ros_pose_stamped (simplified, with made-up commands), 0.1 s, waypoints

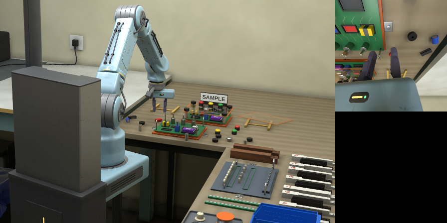R 598 132 79, -1 0 -100, -45 89 0, 34. Base. Camera -1338 -1069 775, 82 49 -30, 52 -85 4
pose: {position: {x: 0.5978, y: 0.1324, z: 0.0792}, orientation: {x: 0.231, y: -0.973, z: 0.001, w: 0.004}}
gripper: {position: 0.0337}
base: {forward: 0.0000, left: 0.0000, turn_left: 0.000}

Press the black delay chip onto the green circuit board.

pose: {position: {x: 0.6080, y: 0.1809, z: 0.0743}, orientation: {x: 0.055, y: -0.998, z: 0.002, w: -0.001}}
gripper: {position: 0.0347}
base: {forward: 0.0003, left: 0.0001, turn_left: 0.000}
